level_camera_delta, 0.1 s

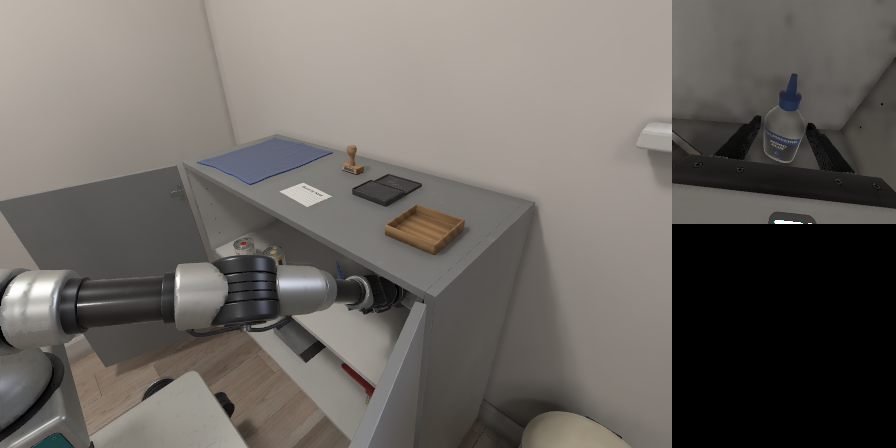R 225 655 723, 69 47 56, 63 0 -78, 84. Camera 730, -4 51 86, 100 7 0

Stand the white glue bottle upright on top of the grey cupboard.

R500500500500500500495
